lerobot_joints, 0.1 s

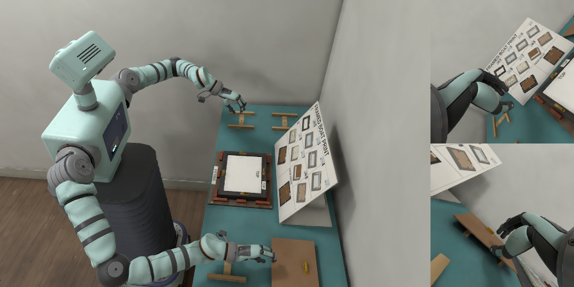R joints 40 53 -51 84 -20 -38 110, 648 -302 42, 67 0 -74, 74 0 67, 26, tips 13 20 104, 20 59 105, 6 58 106. L joints 42 69 -25 127 65 -83 76, 512 241 222, 33 -5 -94, -93 14 -34, 21, tips 13 -22 104, 20 -56 106, 6 -56 105. Torso joints 281. Base. Camera 573 -752 1017, -12 70 -70, 99 12 -4
{"right_j1.pos": 39.8, "right_j2.pos": 53.0, "right_j3.pos": -51.5, "right_j4.pos": 83.9, "right_j5.pos": -20.0, "right_j6.pos": -38.4, "right_j7.pos": 110.3, "right_grip.pos": 32, "right_thumb_x.pos": 13.0, "right_thumb_y.pos": 20.3, "right_thumb_z.pos": 104.3, "right_index_x.pos": 19.8, "right_index_y.pos": 59.0, "right_index_z.pos": 105.3, "right_middle_x.pos": 5.6, "right_middle_y.pos": 58.4, "right_middle_z.pos": 105.6, "left_j1.pos": 42.0, "left_j2.pos": 68.6, "left_j3.pos": -25.0, "left_j4.pos": 126.8, "left_j5.pos": 65.3, "left_j6.pos": -83.0, "left_j7.pos": 75.5, "left_grip.pos": 26, "left_thumb_x.pos": 12.6, "left_thumb_y.pos": -22.0, "left_thumb_z.pos": 104.3, "left_index_x.pos": 20.2, "left_index_y.pos": -55.6, "left_index_z.pos": 105.7, "left_middle_x.pos": 5.7, "left_middle_y.pos": -56.2, "left_middle_z.pos": 105.1, "t1.pos": 281.0, "forward.pos": 0.0, "left.pos": 0.0, "turn_left.pos": 0.0}

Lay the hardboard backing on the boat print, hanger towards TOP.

{"right_j1.pos": 40.0, "right_j2.pos": 49.3, "right_j3.pos": -50.8, "right_j4.pos": 77.8, "right_j5.pos": -25.3, "right_j6.pos": -35.0, "right_j7.pos": 111.9, "right_grip.pos": 32, "right_thumb_x.pos": 13.2, "right_thumb_y.pos": 20.2, "right_thumb_z.pos": 104.3, "right_index_x.pos": 19.8, "right_index_y.pos": 59.1, "right_index_z.pos": 105.3, "right_middle_x.pos": 5.6, "right_middle_y.pos": 58.4, "right_middle_z.pos": 105.6, "left_j1.pos": 42.0, "left_j2.pos": 68.6, "left_j3.pos": -25.0, "left_j4.pos": 126.8, "left_j5.pos": 65.3, "left_j6.pos": -82.9, "left_j7.pos": 75.5, "left_grip.pos": 26, "left_thumb_x.pos": 12.7, "left_thumb_y.pos": -22.0, "left_thumb_z.pos": 104.3, "left_index_x.pos": 20.2, "left_index_y.pos": -55.5, "left_index_z.pos": 105.7, "left_middle_x.pos": 5.8, "left_middle_y.pos": -56.2, "left_middle_z.pos": 105.1, "t1.pos": 281.0, "forward.pos": 0.0, "left.pos": 0.0, "turn_left.pos": 0.0}
